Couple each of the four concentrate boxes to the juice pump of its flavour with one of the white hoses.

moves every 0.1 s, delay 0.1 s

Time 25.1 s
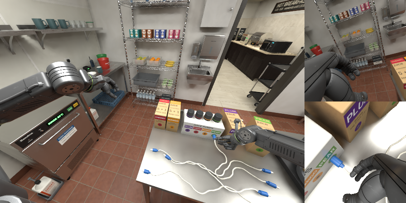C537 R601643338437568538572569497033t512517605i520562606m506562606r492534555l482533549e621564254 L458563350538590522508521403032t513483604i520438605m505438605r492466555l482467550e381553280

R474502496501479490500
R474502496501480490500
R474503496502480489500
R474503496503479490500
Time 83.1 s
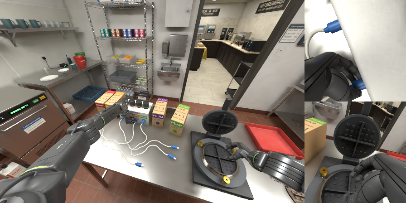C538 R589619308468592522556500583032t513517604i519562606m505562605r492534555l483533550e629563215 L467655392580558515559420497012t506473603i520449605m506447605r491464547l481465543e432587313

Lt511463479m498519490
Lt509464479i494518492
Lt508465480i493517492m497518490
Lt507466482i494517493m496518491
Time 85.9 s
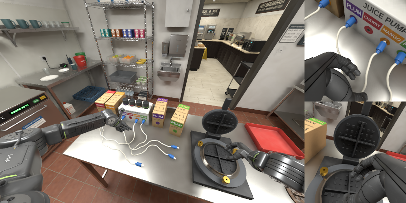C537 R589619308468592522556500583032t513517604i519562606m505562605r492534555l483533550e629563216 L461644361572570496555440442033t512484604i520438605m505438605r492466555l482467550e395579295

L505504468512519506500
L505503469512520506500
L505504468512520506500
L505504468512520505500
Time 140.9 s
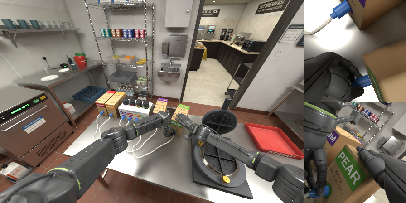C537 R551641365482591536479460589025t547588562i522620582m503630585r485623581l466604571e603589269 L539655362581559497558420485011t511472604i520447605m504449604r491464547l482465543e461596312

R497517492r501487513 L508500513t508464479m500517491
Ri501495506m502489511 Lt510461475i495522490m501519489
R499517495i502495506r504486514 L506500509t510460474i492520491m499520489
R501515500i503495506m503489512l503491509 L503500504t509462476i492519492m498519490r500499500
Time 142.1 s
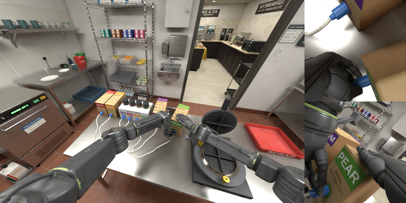C537 R551641365482591538479459589023t547588562i525618584m506627587r487620583l469602573e603589268 L539654363581559498558420484010t510470603i522446606m503448605r491464547l482465543e462596312

Ri497500500l498493506
Ri497500500m497492508r499487512l498493507 Lt504474488i495515495m500513494
R498514498i497500500m496491508r498487512l497494505 L500501500t501491497i499505499m500505498
R498513498i498501500m496492508r498487511l497493506 Lt500501500i501500500m500499500
R499511498m496492508r498487511l497493506 Lt500501500i501499500m500499500
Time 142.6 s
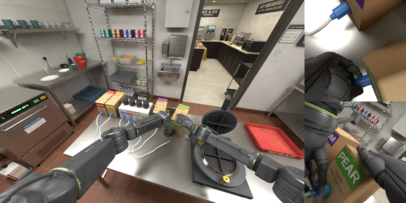C537 R551641365482591538479459589023t547588562i522619583m505628587r486621583l468602573e603589268 L539654363581559498558420484011t510471604i522446606m504448605r491464547l482465543e462596312

R499511498i501501499r499488510l497494505 Lt500501500i500498500m500498500
R499511499i501501499m497493506r499489510l498495504 L500500501t500501500i500498500m500498500
R499510499i501501498m497494506l498495503 L499499501t500507500i500495500m500494500r500501501l500501501
R499509498i501500499l498496503 L498499501t501512500i498493499m501492500r500500503l500500502e496496503
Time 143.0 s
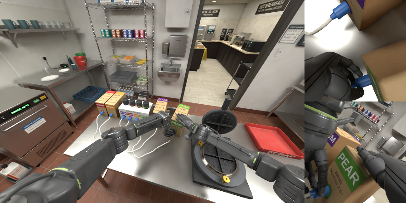C537 R551640365482591537478460589023t547588562i522620582m504627588r485620584l467601575e603588269 L540654363581559498558420484016t511473604i523444606m504445605r491464547l482465543e462596312

R499507498m497495505r499491509l498496502 L496498501t502509500i498495499m501494500r500501504l500501503e494496503
R499504498493500501500i500499500r499491508l498497501 L491495500i497498499r500503504l501502504
R500498498i500499500r499490508l498498500 L487490499r500502504l501502504
R500485498m497496504r500490508l499499499 L482480495i499500500r500501504
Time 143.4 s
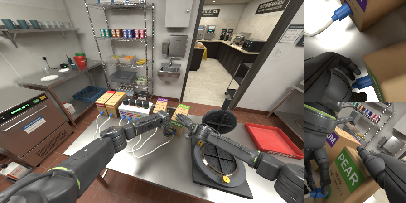C537 R550640365482592535478461590022t547588562i522618585m504626589r485619585l466600576e603587269 L538653363581559498558420485032t512483604i521438605m505438605r492465551l482466546e459595312

R500471496i500504495m497497503r500492507l499501497 L478470492
R503461487496502502500m499498502r500493505l500503495 L475461485502503501500l500500502e460487507
R507458475497504503500m502505495r500504497l501504495 L473457478504505502500r500500501e456475510
R513466460496507503500m503506494r501507494 L470459470507509504500e452467510
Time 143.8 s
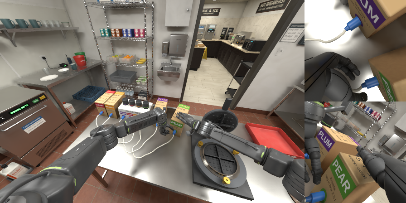C538 R551632362481593531479465591020t547588562i522618585m501622593r485610592l466599577e606580267 L531645359581559498558420484033t512484604i520438605m505438605r492466555l482467549e448593312

R517475450496509504500m502506494r500509492 L466463465509512505500e451462508
R521482444495510505500i500499500r500507493l500503497 L464466463511514506500e453465503
R522484442496510505500 L463467462511515506500e455462500
R522485440495510505500i501502497m500501499 L463468461511515507500e459463497
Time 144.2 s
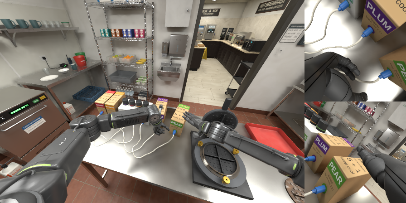C537 R556622348480593529490468594024t547588562i522618585m503629586r485619585l467600575e616576257 L520632349577563495559426469033t512484604i520438605m505438605r492466555l482467550e431582315

R521485441496510505500i501504495l500502497 L464468461512515507500e461461495
R520486443496510505500m500501498 L465469463511515507500e464464492
R519487447496509504500 L468472465510514506500e469465491
R516489455496507503500 L473476471508512505500e474472490
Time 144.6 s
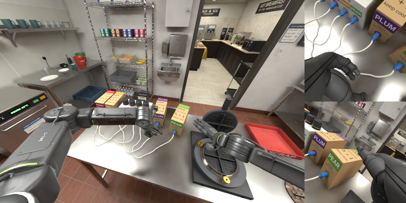C537 R563617329478593528503472596024t547588562i522618585m503630585r485621582l467602573e624572240 L508621337571570492558436449033t512484604i520438605m505438605r492466555l482467550e417569314

R512491464497506503500m500501498l499501498 L478481477507509504500e480477491
R508495478m500501498 L486488486504506503500e487485494
R504498489m500501499 L493494493e495490498
Rm500502497 Le499496500
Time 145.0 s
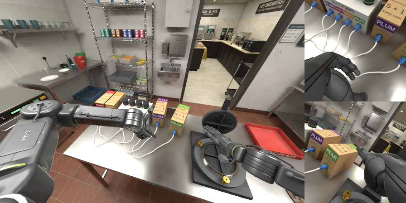C537 R568614316477594527511475596023t547588562i522618585m503627588r485621582l467602574e628568228 L500615329566574491554444437033t512484604i520438605m505438605r492466555l482467550e409561311

hold
R499499499l500502498
hold
hold
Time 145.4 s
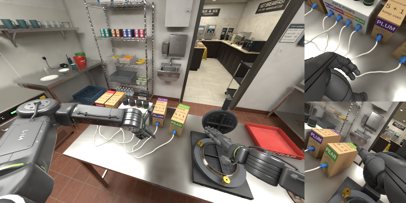C537 R568614315476594526512476596023t547588562i522618585m503627588r485621582l467602574e628567226 L499614328566575490554445436033t512484604i520438605m505438605r492466555l482467550e409560311

Ri500499500m500502497l500501498
Ri500502497l500501498 L499499498
L499499497
Rl500501498
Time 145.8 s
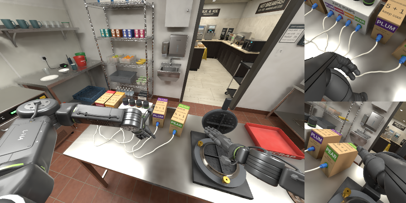C537 R568614315476594526512476596022t547588562i522616586m503627588r485621582l467603573e628568227 L499614328566575490554445436033t512484604i520438605m505438605r492466555l482467550e409560311

hold
hold
hold
hold
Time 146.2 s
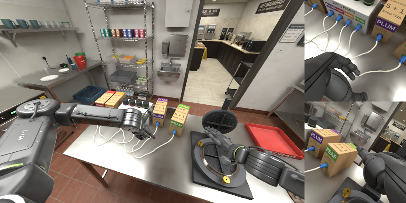C537 R568614315476594526512476596022t547588562i522618585m503627589r485621582l467602573e628568227 L499614328566575490554445436033t512484604i520438605m505438605r492466555l482467550e409560311

hold
Rl499501498
hold
hold
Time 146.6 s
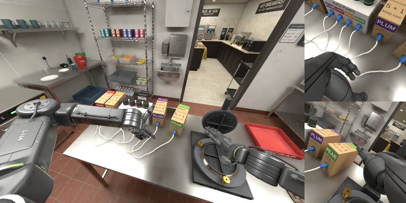C537 R568614315476594526512476596022t547588562i522618585m503627589r485621582l467602574e628568227 L499614328566575490554445436033t512484604i520438605m505438605r492466555l482467550e409560311

hold
hold
hold
hold
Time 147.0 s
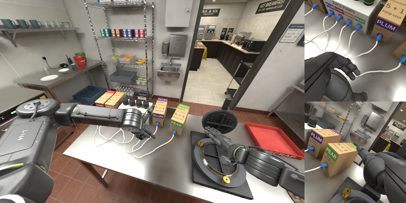C537 R568614315476594526512476596022t547588562i522618585m503627589r485621582l467601574e628568227 L499614328566575490554445436033t512484604i520438605m505438605r492466555l482467550e409560311

done
